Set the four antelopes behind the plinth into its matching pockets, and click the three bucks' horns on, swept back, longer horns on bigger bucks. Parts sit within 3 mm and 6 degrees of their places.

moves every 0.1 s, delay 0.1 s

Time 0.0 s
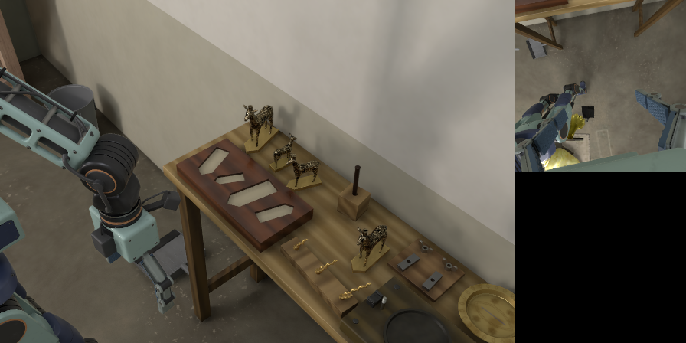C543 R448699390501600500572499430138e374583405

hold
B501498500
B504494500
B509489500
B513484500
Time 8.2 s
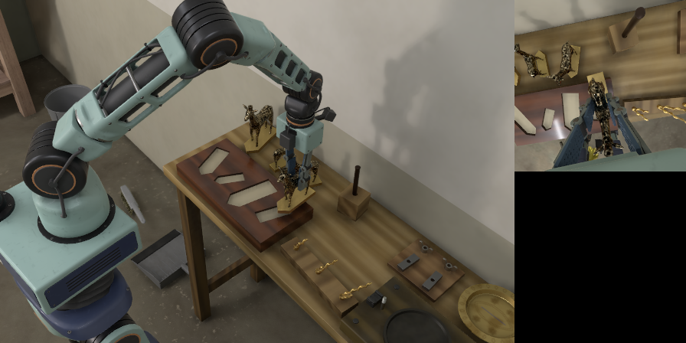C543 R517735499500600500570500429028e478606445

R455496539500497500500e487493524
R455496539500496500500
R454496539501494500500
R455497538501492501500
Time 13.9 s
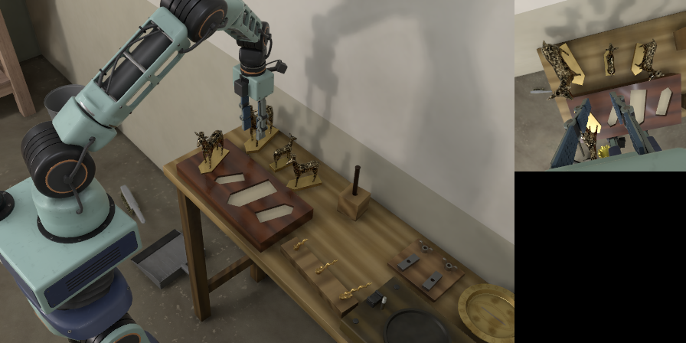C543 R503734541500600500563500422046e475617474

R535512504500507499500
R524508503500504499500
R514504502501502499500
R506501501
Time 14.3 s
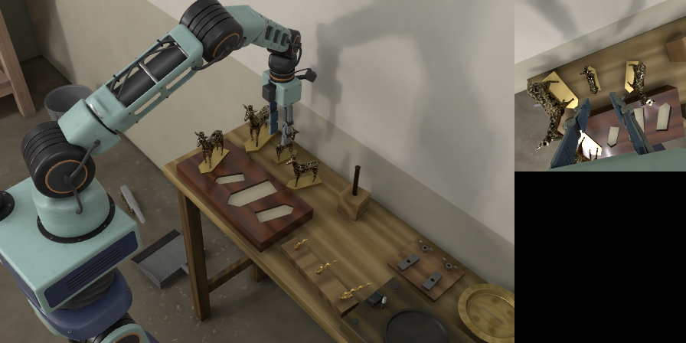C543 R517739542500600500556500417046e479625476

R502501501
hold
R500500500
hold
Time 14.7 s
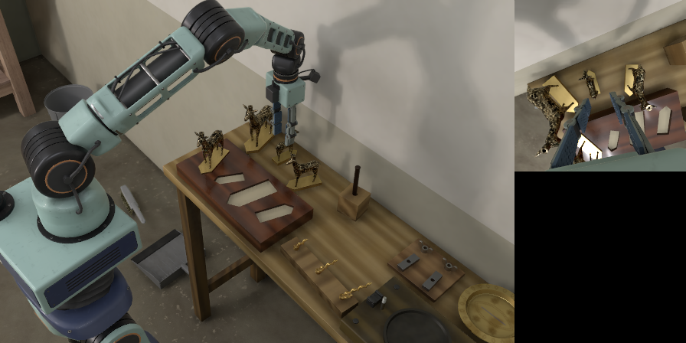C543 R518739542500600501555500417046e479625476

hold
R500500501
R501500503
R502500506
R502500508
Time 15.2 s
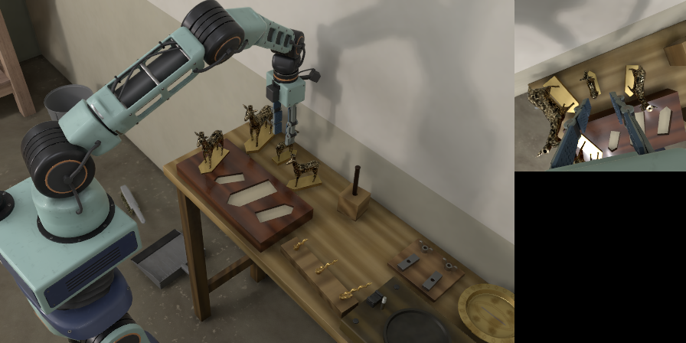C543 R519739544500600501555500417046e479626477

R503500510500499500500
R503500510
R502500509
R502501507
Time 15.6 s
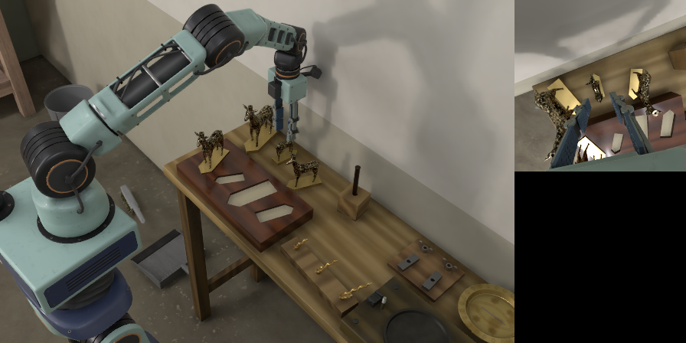C543 R520739548500600501556500417046e479630480

R501504504
R501509503
R501514503
R501520503
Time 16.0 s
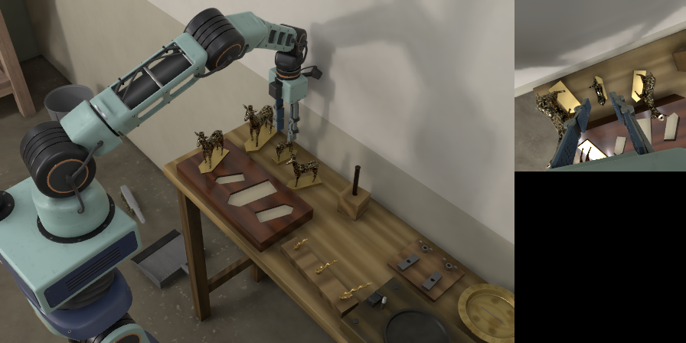C543 R520743549500600501556500417046e479634481

R501524501
R501523500500499499500
R500520500
R499514500500500500500
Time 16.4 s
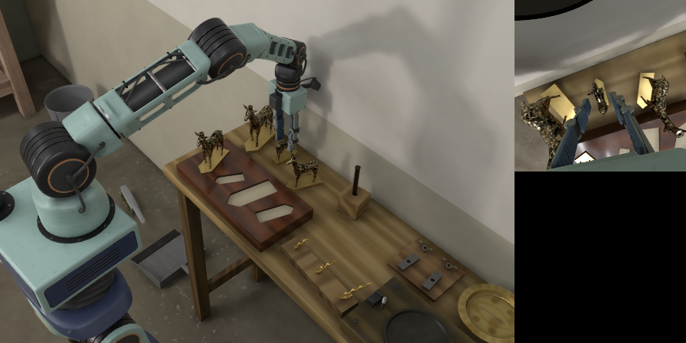C543 R520752550501600500557500418046e480640484

R500508501500500500460
R500503500500500500460
R500501500500500500460
R500500500500500500460
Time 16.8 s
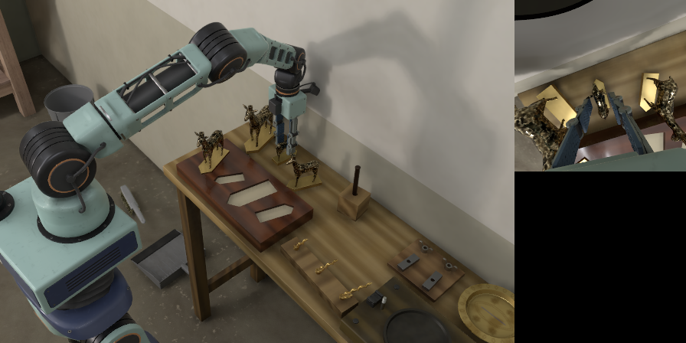C543 R520755550501600500557500418028e480641484

hold
hold
hold
R500498500
R499495499500499500500
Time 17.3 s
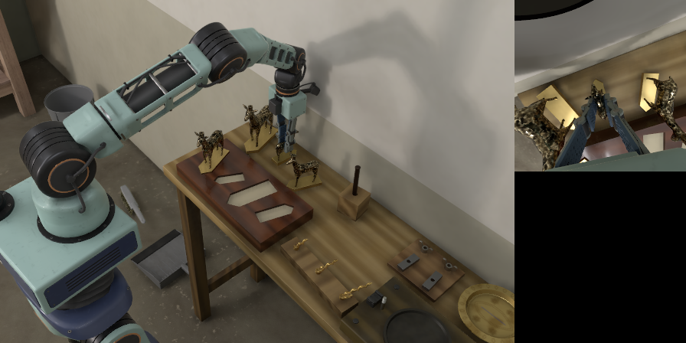C543 R520755550501600500557500418019e480641484

R498491498500494500500
R495488497500489500500e503490492
R492485495500482500500
R490484492500476500500
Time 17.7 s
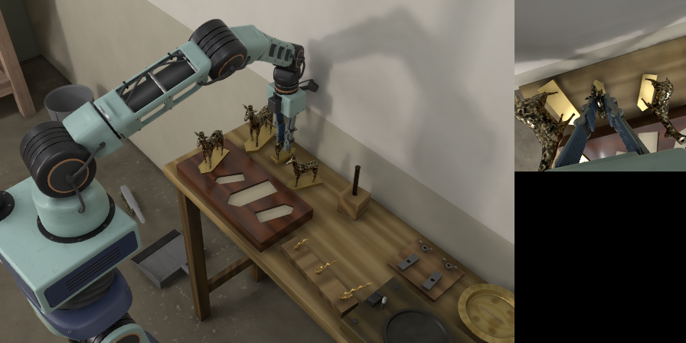C543 R518751549501600500566500425019e481636481

R487485490500470500500
R485486488500466501500
R484487488499464501500
R484487487499463500500
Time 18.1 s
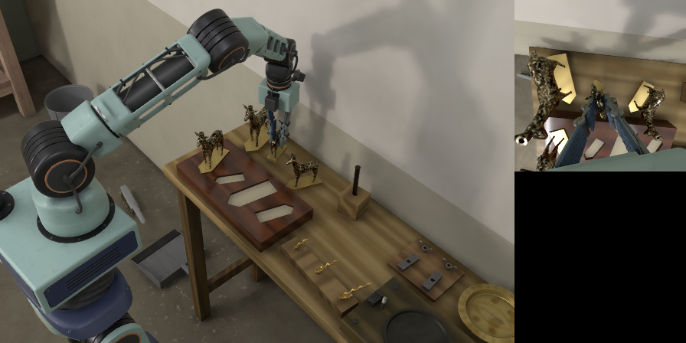C543 R513745544501600501593500464019e481628475

R483489488500464500500
R482490487500463501500e504489481
R482492486499463501500e505492481
R482494485499463501500
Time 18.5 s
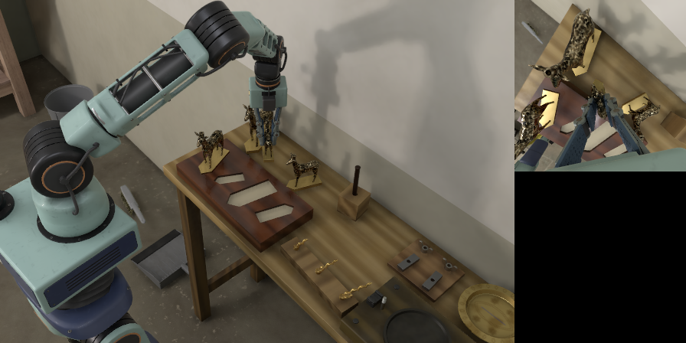C543 R505741539501600501598499519019e482622467

R481496485500464500500
R479498483500463500500
R480498483500463501500
R480498484499463501500
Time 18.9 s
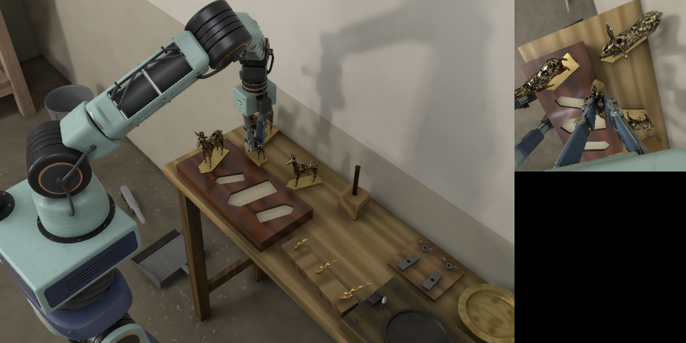C543 R496739532501600501573498569019e483618460

R480498484499464500500e504497484
R480498484500463500500
R481499483500464501500
R482499484499466501500
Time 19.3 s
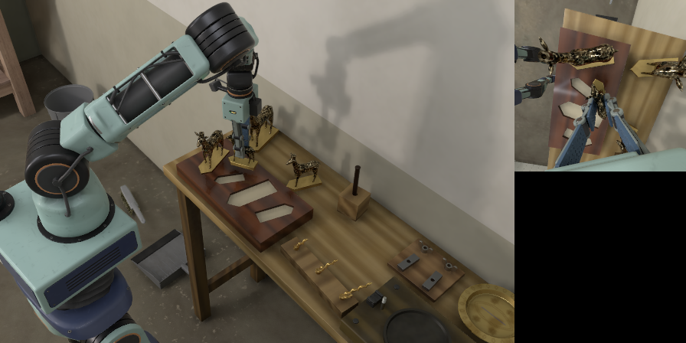C543 R488739525501600501525499597019e484616453

R484500487499472500500
R487500489500478500500
R492500492500485501500
R496499496500491501500
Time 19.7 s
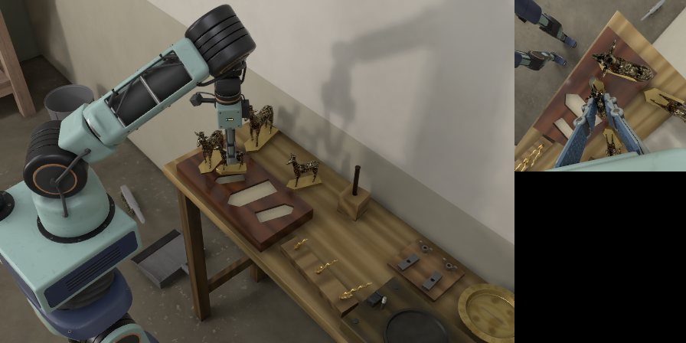C543 R481739519501600501486499599019e484615449

R498500498500495501500
R499500499500498500500
hold
hold
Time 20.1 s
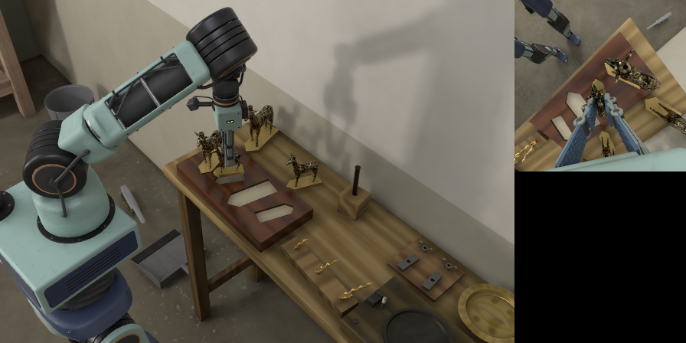C543 R481739519500600501479499598019e485615448

hold
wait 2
R500502500
R500505500
R501509501
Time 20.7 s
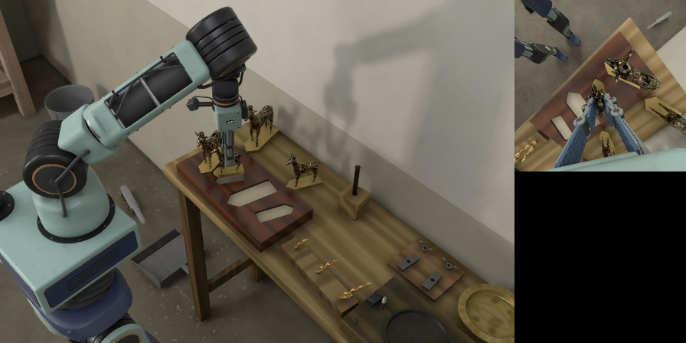C543 R481740519500600501480499598019e485616449

R501512501
R501512500
R500510499e504508503
R500507500e503506502
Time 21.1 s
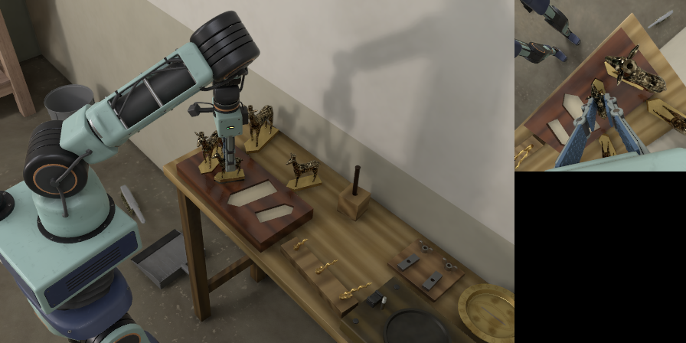C543 R481745519500600501480499598019e486619451

R502505501e501504503
R503504501e501503500
Re501502500
R500502500500500499500
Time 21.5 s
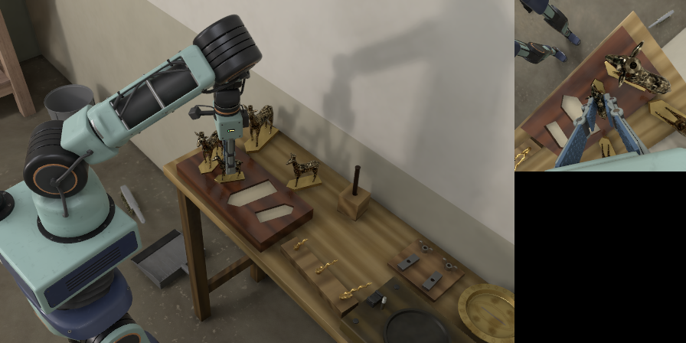C543 R481746519500600501480499598019e487620451

hold
hold
R500500500500500500500
hold
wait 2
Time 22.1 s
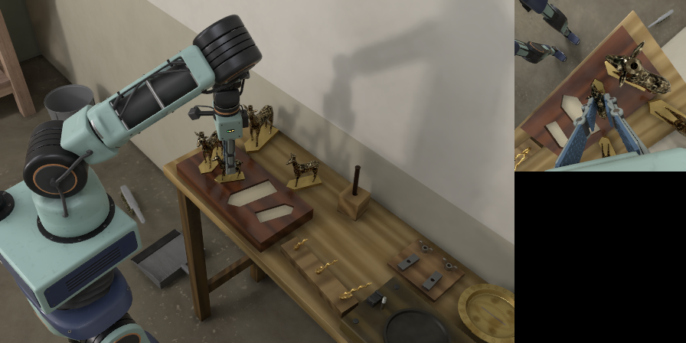C543 R481746519500600501480499598019e487620451

R500499500
hold
hold
hold
R500500500500500500521
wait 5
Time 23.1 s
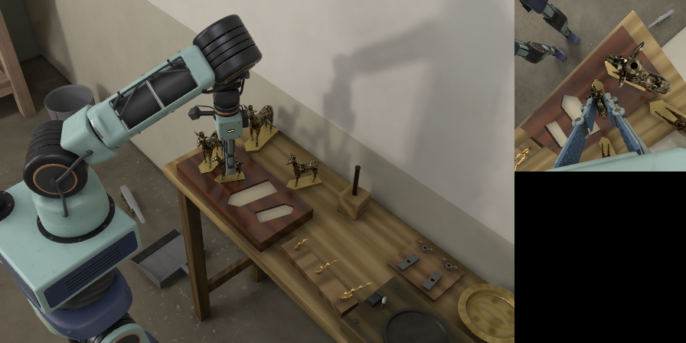C543 R481746519500600501480499598034e487620451

hold
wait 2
R501498500
R503496500
R509491501
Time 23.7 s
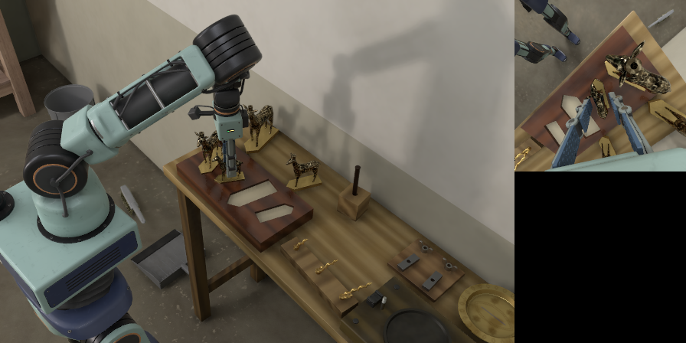C543 R481746519500600501480499598040e487619450

R516487501500499500511
R525483501
R533482501500498500500
R542481500500496500500
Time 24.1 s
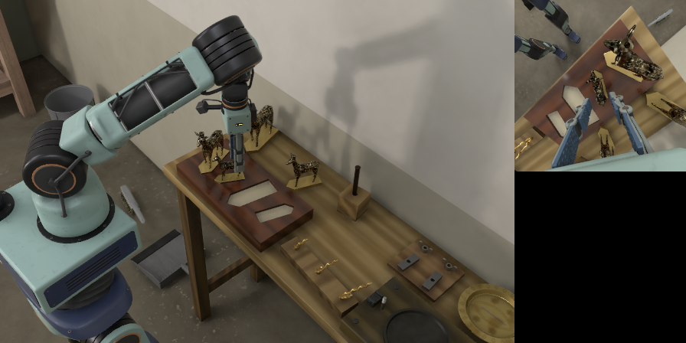C543 R490739519500600501479499598051e487619446

R547483499499496500500
R551485500500496499500
R549490501500495499500e509516495
R548495502500496500500
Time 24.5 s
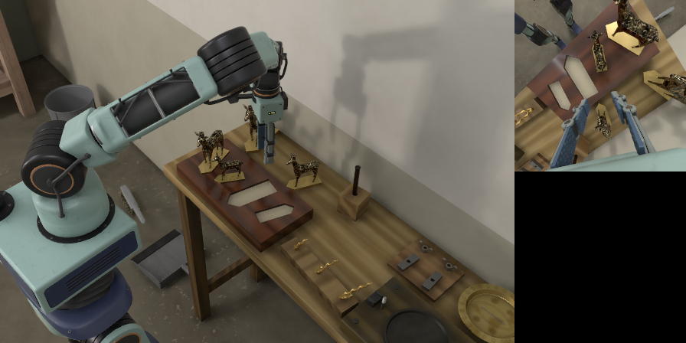C543 R511732519500600501472499596051e491624443

R543500504500497500500
R535503506500498499500
R527505507500498499500
R517505505500499499500
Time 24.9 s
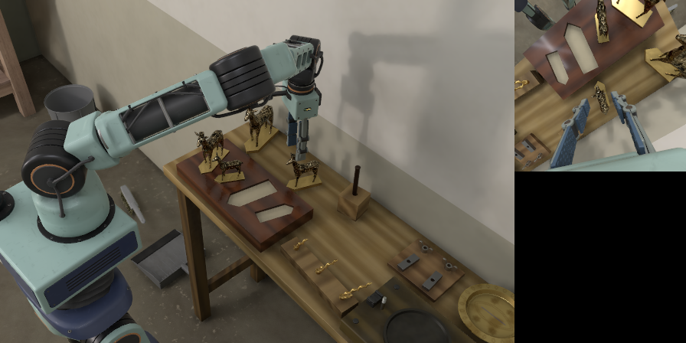C543 R528732521499600501468499595051e494632447

R511504503
R505502502
hold
hold
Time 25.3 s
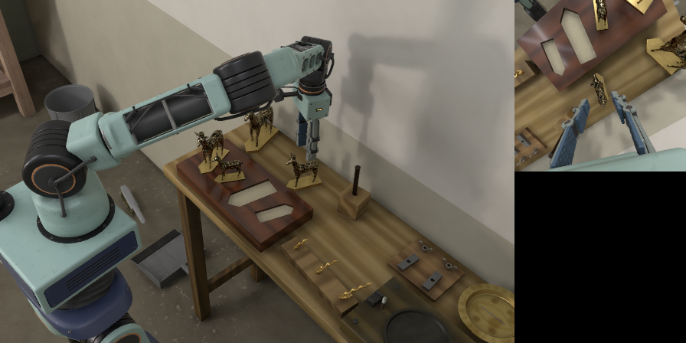C543 R532734522500600500467500595051e494634448

hold
hold
R501504500
R500508500
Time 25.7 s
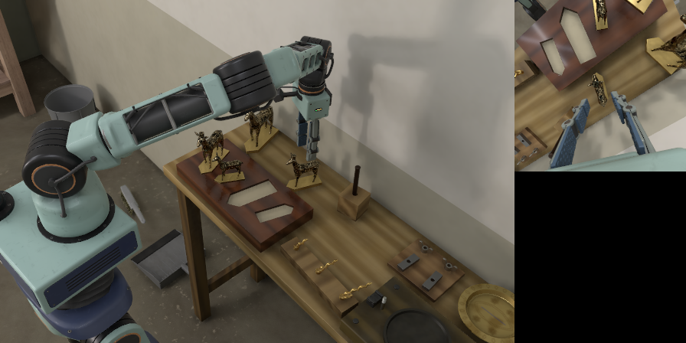C543 R533734522500600500468500595051e494634448

R500515500
R500520500
R500525500
R500527500
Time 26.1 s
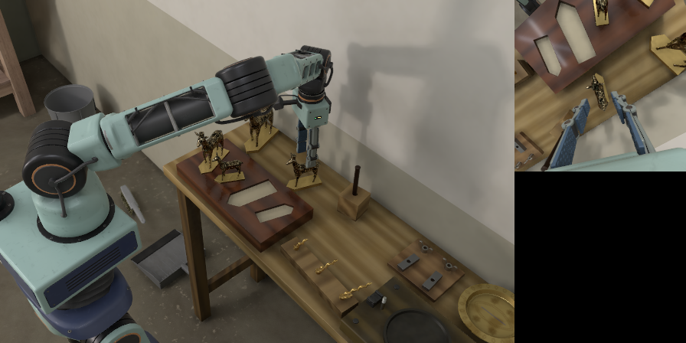C543 R533743522500600500468500595051e495639450

R500525500e504517501
R500519501
R500513500
R500508500500500500460
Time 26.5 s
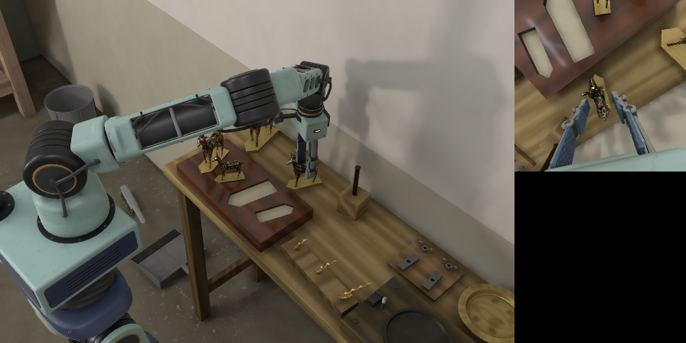C543 R532751522500600500467500595051e496644451

R500504499500500500460
R500501500500500500460
R500500500500500499460
R500500500500500500467
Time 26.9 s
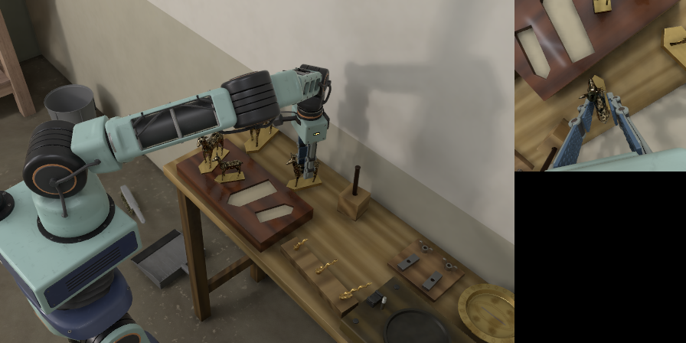C543 R532752522501600500468500595024e496645451

R500500500500500500500
hold
R500498500
R500495499500502500500
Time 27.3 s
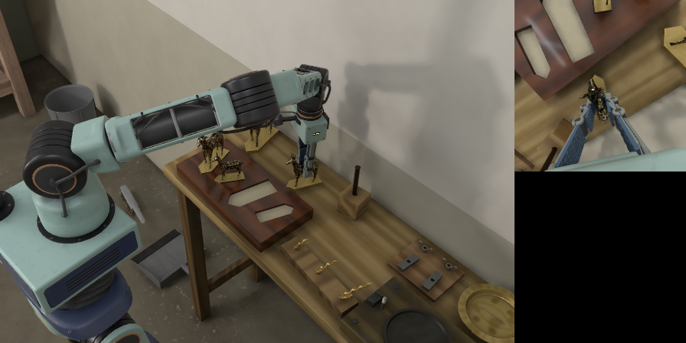C543 R532752522500600500468500595023e496645451

R500491498500507500500
R499487496500512500500
R498485494500518500500
R498483492500524500500
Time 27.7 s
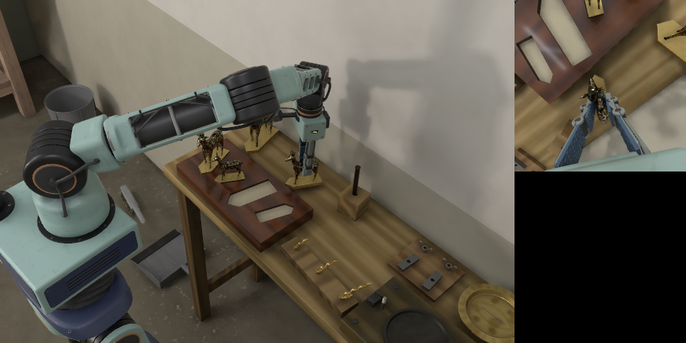C543 R532748520501600500484500599023e496640449

R497483490500531500500
R496485488500535500500
R496487487500536500500e495482492
R496487487500537500500e495483492
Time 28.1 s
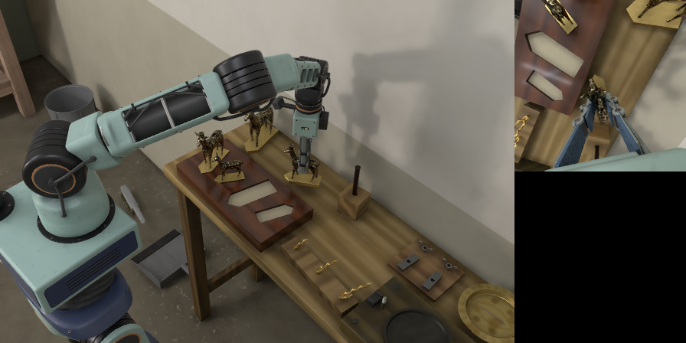C543 R531742516501600501534499594023e493632446

R494489486500538500500
R493491487500537500500
R492493486499537501500
R491494485500538501500
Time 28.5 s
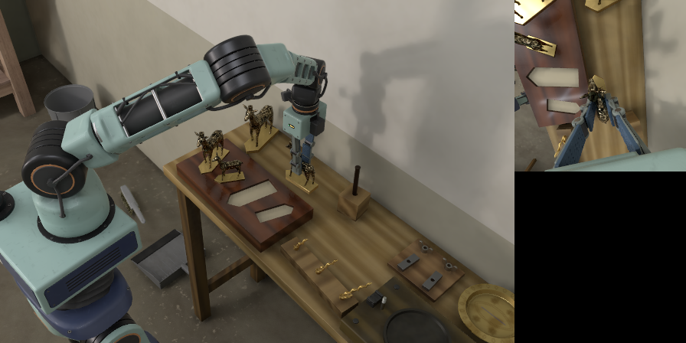C543 R528739510500600500580500560023e490623444

R490496485500537500500
R490496484500537500500e491482497
R490496485499537500500e491484498
R490496485499538500500
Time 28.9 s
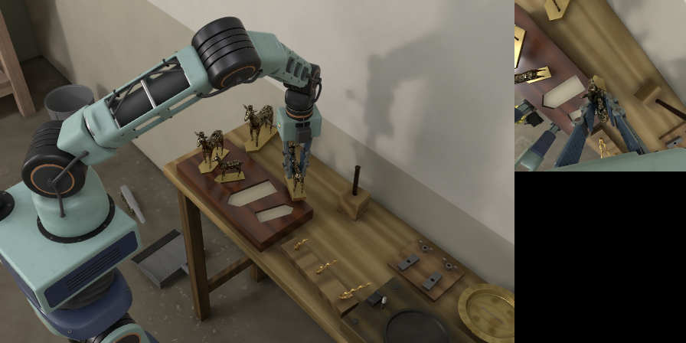C543 R524738503500600500600500508023e486615443

R489497486500538500500
R490496485500537500500
R490496484500537500500
R490497484500538500500
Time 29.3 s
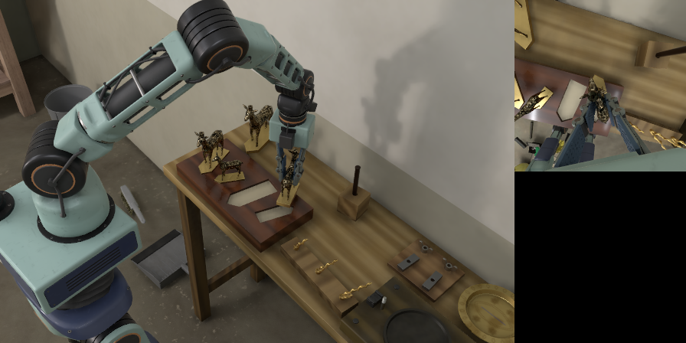C543 R519737496501600501588500453023e480607443

R490497485500537500500
R491497487499534500500
R493498489499529500500
R495499491500523500500e495494499
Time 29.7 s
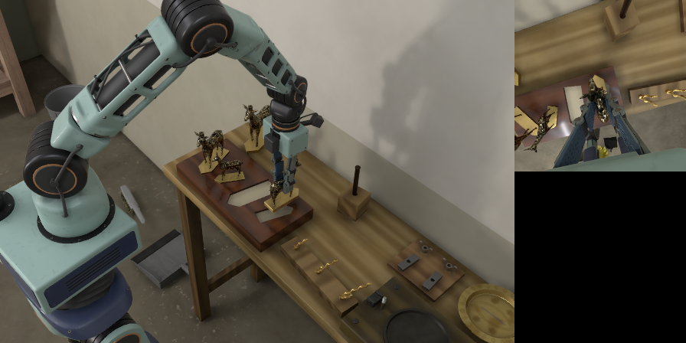C543 R515737490501600500550500413023e475602446

R497498494500515500500
R497499495500509500500
R499499498500505500500
hold
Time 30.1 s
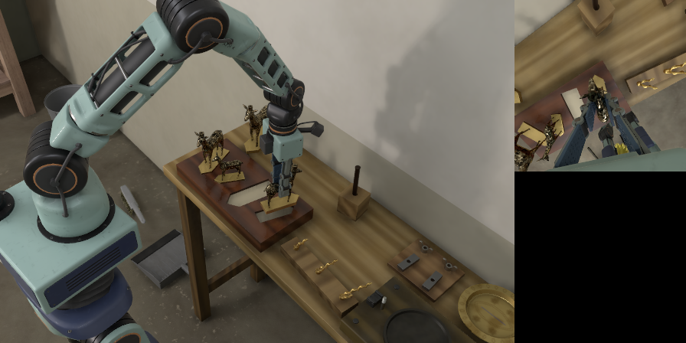C543 R514737488501600500538500407023e474601445

R500498500
hold
hold
hold
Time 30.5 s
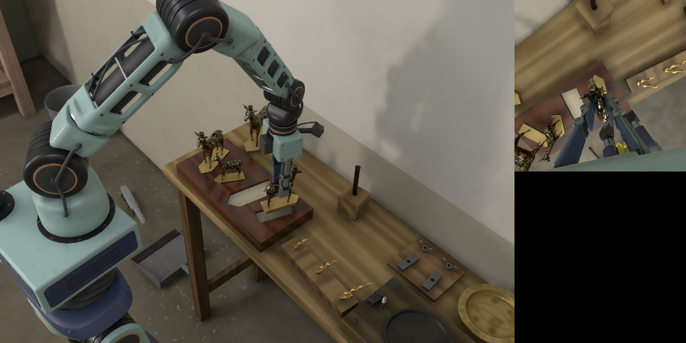C543 R514737488501600500538500407023e474601445

hold
R497501499
R494504498
R492507497
R492510497
R495511498
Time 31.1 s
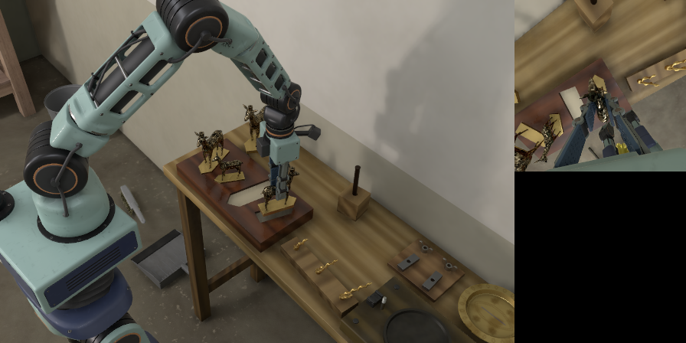C543 R512739488501600500538500407023e474601446

R498511499
R500508500
R500504500
R500501500
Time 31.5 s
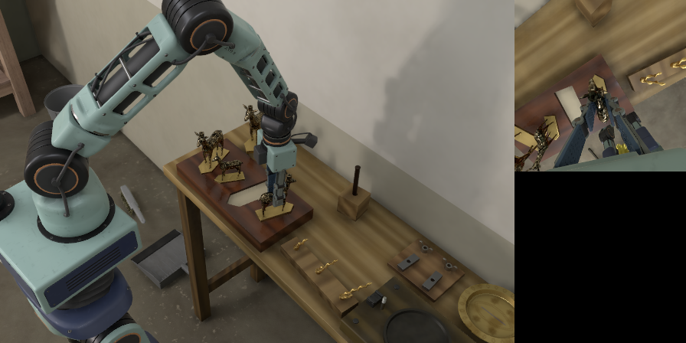C543 R511744487500600500538500407023e476603448

hold
hold
R500499500
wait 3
R500500500500500500521
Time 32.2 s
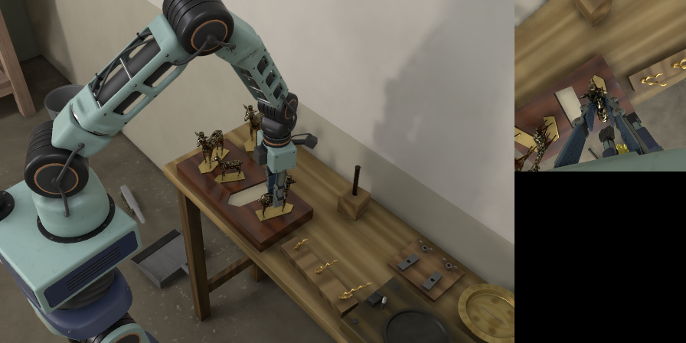C543 R511744487501600500538500407023e476603448

hold
hold
hold
hold
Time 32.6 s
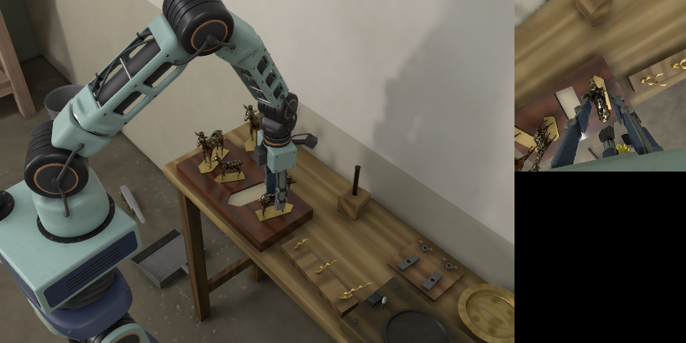C543 R511744487501600500538500407044e476603448

hold
R500499500
R499495500
R497489502500500500516
R495481505
R493475512500499500500
